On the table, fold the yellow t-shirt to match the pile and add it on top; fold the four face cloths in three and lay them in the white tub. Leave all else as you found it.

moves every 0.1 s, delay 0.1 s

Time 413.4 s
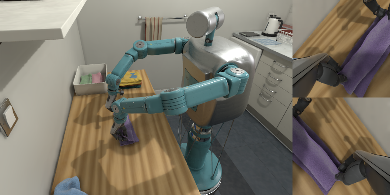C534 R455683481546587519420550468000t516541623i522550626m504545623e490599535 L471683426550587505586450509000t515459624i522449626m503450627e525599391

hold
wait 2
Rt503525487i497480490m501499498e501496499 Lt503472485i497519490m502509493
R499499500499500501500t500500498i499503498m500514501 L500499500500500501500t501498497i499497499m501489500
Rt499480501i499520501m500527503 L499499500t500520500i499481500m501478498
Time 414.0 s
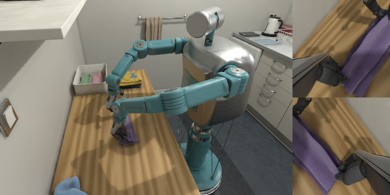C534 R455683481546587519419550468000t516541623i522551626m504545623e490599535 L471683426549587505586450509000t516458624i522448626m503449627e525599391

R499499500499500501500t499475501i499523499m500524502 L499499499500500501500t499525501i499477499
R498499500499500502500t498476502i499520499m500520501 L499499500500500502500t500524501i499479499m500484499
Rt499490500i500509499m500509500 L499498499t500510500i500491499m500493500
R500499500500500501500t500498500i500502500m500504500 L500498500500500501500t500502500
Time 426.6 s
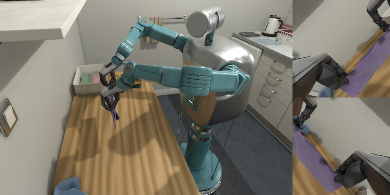C534 R445632476494600498407494463001t515533624i522549625m503550627e496570554 L457631424494600499599507509001t515467625i521451625m503450626e538569378

hold
hold
B500499500
B500496500
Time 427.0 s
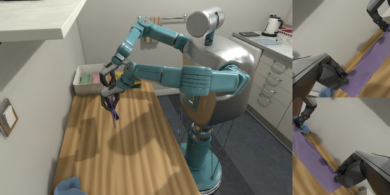C534 R445632476494600498407494463001t515533624i522549625m503550627e496570554 L457631424494600499599507509001t515467625i521451625m503450626e538569378

B501490500
B502482500
B502474500
B502467499
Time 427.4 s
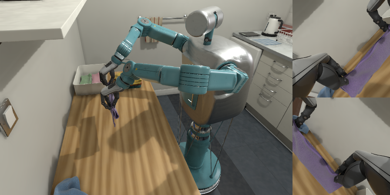C534 R443631480494600498407494463001t515533624i522549625m503550627e494570558 L456631428493600499599507509001t515467625i521451625m503450626e537569382

B503461499
B504455500
B504450500
L500500501 B504445499
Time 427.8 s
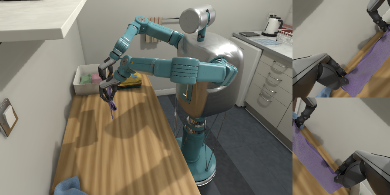C534 R438631496494600498407494463001t515533624i522549625m503550627e489570574 L451631444493600499599507509001t515467625i521451625m503450626e531569398

B504441499
B505437499
B505434499
B505432499
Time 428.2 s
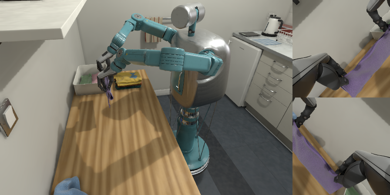C534 R430631522494600498407494463001t515533624i522549625m503550627e481570600 L443631470493600499599507509001t515467625i521451625m503450626e523569423

B505431500
B506430500
B506430499
B505431499
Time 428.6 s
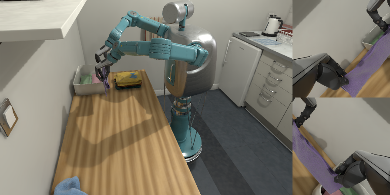C534 R421631552494600498407494464001t515533624i522549625m503550627e472570629 L433630499493600499599507509001t515467625i521451625m503450626e513569453

B505434499
B505436499
B505439499
B504444500
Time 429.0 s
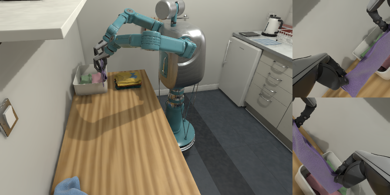C534 R412631581494600498407494464001t515533624i522549625m503550627e463570658 L424630529493600499599507509001t515467625i521451625m503450626e504569482

B504449500
B504454499
B503459499
B502465500
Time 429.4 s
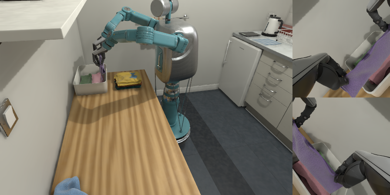C534 R404631603494600498407494464001t515533624i522549625m503550627e456570681 L417630551494600499599507508001t515467625i521451625m503450626e497569504

B502472500
B502480500
B501487500
hold
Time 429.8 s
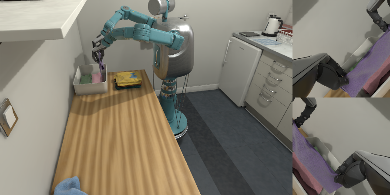C534 R401632616494600497407494464001t515533624i522549625m503550627e453570693 L413630564494600499599507508001t515467625i521450625m503450626e493569516

hold
hold
hold
hold
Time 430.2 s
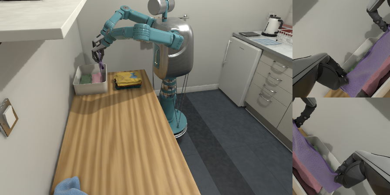C534 R400631617494600498407494464001t515533624i522549625m503550627e452570694 L413631564493600499599507508001t515467625i521450625m503450626e493569518

hold
hold
hold
hold
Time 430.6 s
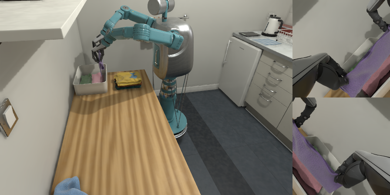C534 R400632617494600498407494464001t515533624i522549625m503550627e452570694 L412631565494600499599507508001t515467625i521450625m503450626e493569518

hold
hold
hold
hold
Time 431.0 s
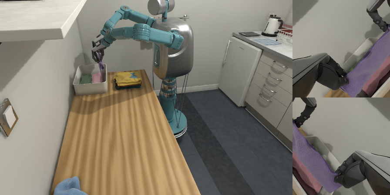C534 R400632617494600498407494464001t515533624i522549625m503550627e452570695 L412631565494600499599507508001t515467625i521450625m503450626e493569518

hold
hold
hold
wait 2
R498504500 L498503500
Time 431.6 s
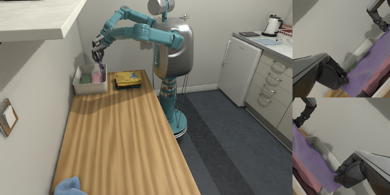C534 R400632617494600498407494464001t515533624i522549625m503550627e452570695 L412631565494600499599507508001t515467625i521450625m503450626e493569518

R496508500 L496507500
R494512501 L495511500
R493514501 L494513500
R493516500 L493514501500499501500
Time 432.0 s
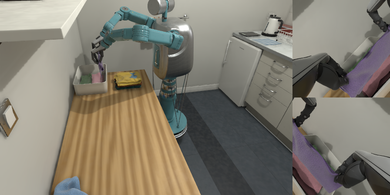C534 R398635617494600498407494464001t515533624i522549625m503550627e451572694 L411634565494600499599506508001t515467625i521450625m503450626e491571518

R493516500 L493514501
R492516500500500501500 L493515500
R493516500 L494514499
R493516499 L494515499500499500500
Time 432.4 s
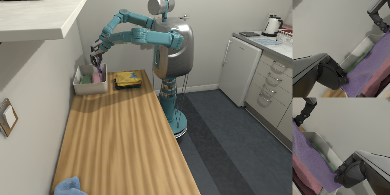C534 R395642617494600498407493464001t515533624i522549625m503550627e450577693 L408640565493600499599507509001t515467625i521450625m503450626e489575520

R493516499e498507495 L494514499
R494517499e498507495 L495515499
R494517499e497510494 L495515499
R495518499e497512495 L495516499
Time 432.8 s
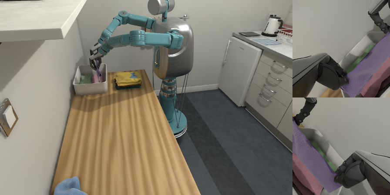C534 R392650617494600498407493464001t515533624i522549625m503550627e449580690 L405647565493600499599507510001t515467625i521450625m503450626e487578521

R495518499e498510495 L495515499
R495517499 L496516499
R495517499 L496515499i496529483
R493515498500501501500 L494515498e497506504
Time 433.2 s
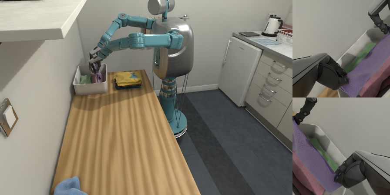C534 R390657616494600498407493464001t515533624i522549625m503550627e448585688 L403653564493600499599507510001t515467625i521450625m503450626e485583523

R492513498 L492513498500500501500
R490511498499500501500 L490512498
R489510497 L488511497500500501500
R488510497499500502500 L486510496500500502500
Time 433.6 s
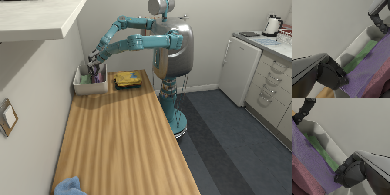C534 R386663616493600497407492465001t515533624i522549625m503550627e447589685 L400659563493600499599507510001t515467625i521450625m503450626e483586525

R487510497 L486510496500500503500
R487508497499500502500 L486510496500500503500
R487508497499500503500 L486510496499500503500
R488508497499500504500 L486510497499500503500
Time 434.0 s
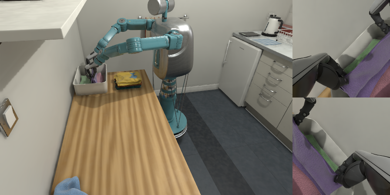C534 R381667614490599496407489465001t515533624i522549625m503550627e447594682 L393663562489599499599511510001t515467625i521450625m503450626e481591528

R488508497499500503500 L486510497500500503500
R487508497499500503500 L486510497500500504500
R488509497499500504500e501508489 L487511496500500504500
R488508497498500504500 L487511496500500504500
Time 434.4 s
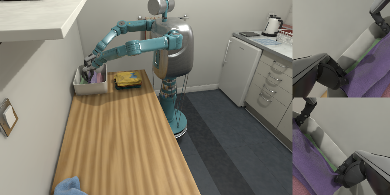C534 R375670613486599495408485465001t515533624i522549625m503550627e447598678 L387668560485599499598515510001t515467625i521450625m503450626e479596532

R489509497498500504500 L487511497499500505500
R488510498498500504500 L488512497499500505500
R489510497498500505500 L488513497499500505500
R490510497498500506500 L489513497499499506500
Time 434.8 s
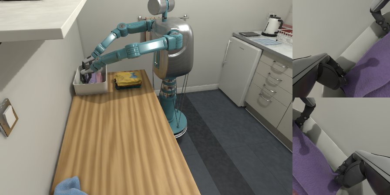C534 R370674612480598492409479466001t515533624i522549625m503550627e447603673 L382673559479598498597521510001t515466625i521450626m503450626e478602536

R492511498498500506500 L491514498499500507500
R494509499498500506500 L493511498500500506500
R496506499498500505500 L495508499500500505500
R498503500 L498504499
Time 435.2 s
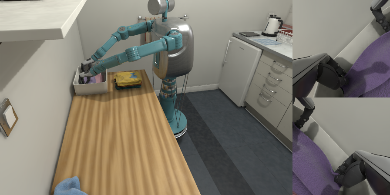C534 R367678611472596490411470466001t515533624i522549625m503550627e449609671 L378678558471596497595529510001t515466625i521450626m503450626e478609540

hold
hold
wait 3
L499500499
hold
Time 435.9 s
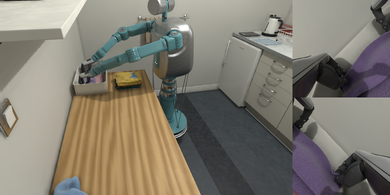C534 R366678611471595489411469466001t515534624i522549625m503550627e449610671 L378679558469595497595531510001t515466625i521450626m503450626e479611540

hold
hold
R499499500t505538482i496476487m502486491 L500498500t505461481i497525486m502512492
R499497500501500499500t503518493i499495496m501502497 L501496500500500499500t502481492i499503498m501498497
R499495500t501494499i500517500m501517498 L501494499500500498500t500506499i500483501m500484499
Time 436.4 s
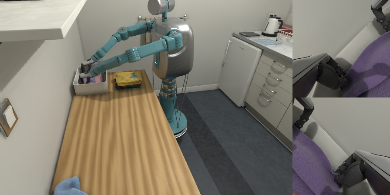C534 R366678611471595489411469466001t515534624i522550625m503550627e449610671 L377678558469595497595531510001t515466625i521449626m504450626e479611540

R500494501501500498500t500485500i500522500m501519499 L501494500500500498500t500516500i500482499m500481499e497490500
R500493501501500498500t500480501i499523499m500518499 L500493501500500498500t500520500i500478498m500481499
R500492500501500498500t500487501i499514500m500512500 L500492501500500497500t500514501i500486499m500488500
R500493499501500498500t500496500i499505500m500506500 L500493500500500497500t500505500i500494500
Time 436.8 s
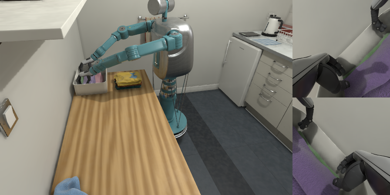C534 R366676611474596490410472466033t515522624i522571625m504570625e448607671 L378676558472596497595528510032t516477624i521431625m504430625e478607540

R500493499501500498500i500499500m500502500 L500493500500500498500t500500501
R500495500501500498500t500501500 L500495500500500498500t500499500e500500498
R501497500 L500496500m500501500e501503498
R500498500500500499500 Le501502499
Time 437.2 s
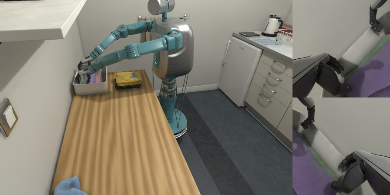C534 R366673611476597492409475466042t515518624i521575625m504576625e448605671 L378673558475597497596525509043t515482625i521424625m504424625e477605540

hold
R500500500
hold
hold
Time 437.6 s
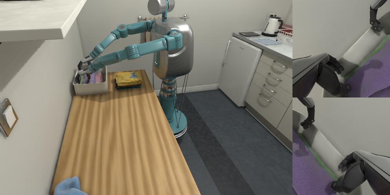C534 R366673611477597492409476466042t515518624i521575625m504576625e448605670 L378673558476597497596525510042t516482624i521425625m504425625e478606540

L500500500
R501497500 L501497500500500499500
R502491500500500499500 L502491500
R504483501e497483507 L504483501501500498500
R507478502501500498500 L508478502
R510476502501499497500 L510476502501500497500
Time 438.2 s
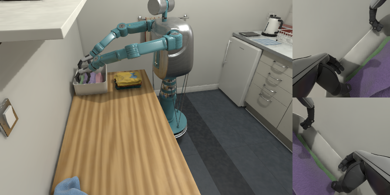C534 R367669611478597492409476466042t515518624i521575625m504576625e447601672 L379669558477597497597523510042t516482624i521425625m504425625e478603537

R511476502501499496500 L511477503501500496500
R512478502501500496500 L512478505501500496500
R514479502502500496500 L514479505500500496500
R516480501502499496500 L516480506500500496500
